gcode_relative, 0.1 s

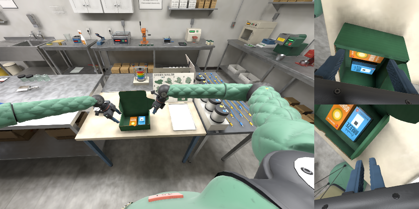R 675 -155 162, 9 31 -95, 67 -72 -18, 12. L 745 128 105, -10 -46 -88, 98 -20 0, 80. Base. Camera 145 -21 768, 69 -20 -69, -27 -96 0

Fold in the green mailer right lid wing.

T1 G91 G1 X10.7 Y-11.5 Z1.0 A2.9 B-3.8 C5.6 S7.1
T2 G91 G1 X-0.2 Y-0.9 Z-5.9
M100 (base) 0.0 0.0 0.1
